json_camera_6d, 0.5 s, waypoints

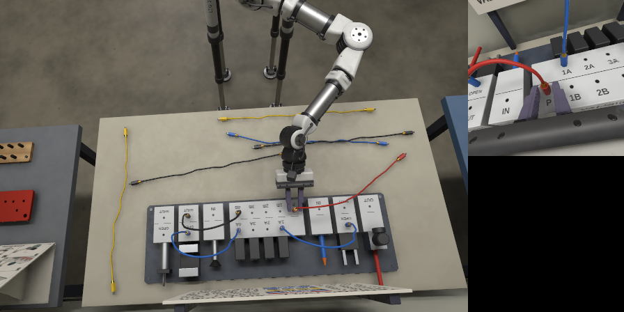R 191 161 1035, 7 96 27, -100 6 4, 24. Base. Camera 1110, -4 -33 -94
{"arm": {"position": [0.191, 0.161, 1.035], "rotation": [-0.019, 0.269, -0.963, -0.998, 0.058, 0.036], "gripper": 0.024}, "base": [0.000, 0.000, 0.000]}

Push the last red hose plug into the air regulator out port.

{"arm": {"position": [0.190, 0.149, 1.031], "rotation": [-0.019, 0.273, -0.962, -0.998, 0.058, 0.036], "gripper": 0.024}, "base": [0.000, 0.000, 0.000]}
